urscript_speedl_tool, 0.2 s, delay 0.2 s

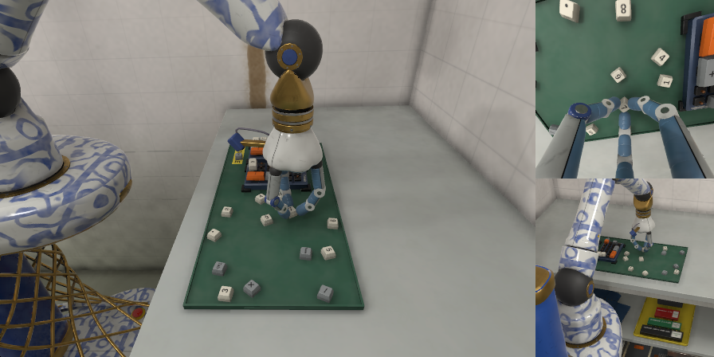R 30 331 426, 0 100 -1, 69 1 73, 14, tips 0 -16 147, 12 7 147, -14 8 147. Base. Camera 372, -2 54 84, 100 3 0

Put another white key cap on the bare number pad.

speedl(in_tool([0.045, 0.038, -0.028, 0.01, -0.01, 0.76]), a=5)
rq_move(254)
set_thumb([0.000, 0.000, 0.000])
set_index([0.000, 0.000, 0.000])
set_middle([0.000, 0.000, 0.000])
set_base([0.000, 0.000, 0.00])
